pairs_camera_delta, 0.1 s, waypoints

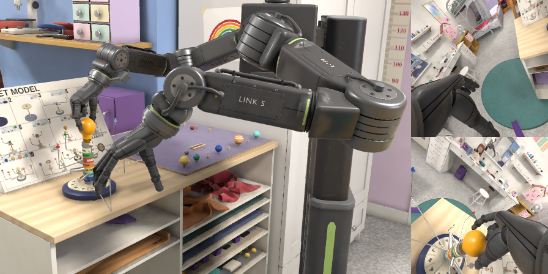R -326 -34 1313, -2 96 27, -76 16 -63, 27, tips -7 10 104, 30 62 105, 5 38 59, -8 35 52, -18 34 48. L -130 84 831, -2 96 27, 100 1 4, 81, tips 13 10 103, 18 -89 104, 3 -90 105, -11 -90 102, -24 -88 86. Base. Camera 525, 2 -96 -27

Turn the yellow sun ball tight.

R: position x=+0 y=+0 z=+0 rotation rx=+0.0 ry=+0.3 rz=+0.1 grip=-14 thumb thumb_x=+3 thumb_y=+11 thumb_z=+1 index index_x=-3 index_y=-11 index_z=-2 middle middle_x=+0 middle_y=+0 middle_z=+0 ring ring_x=+0 ring_y=+0 ring_z=+0 little little_x=+0 little_y=+0 little_z=+0 | L: position x=+0 y=+0 z=+0 rotation rx=-0.1 ry=+0.0 rz=+0.0 | base forward=+0 left=+0 turn_left=+0.0
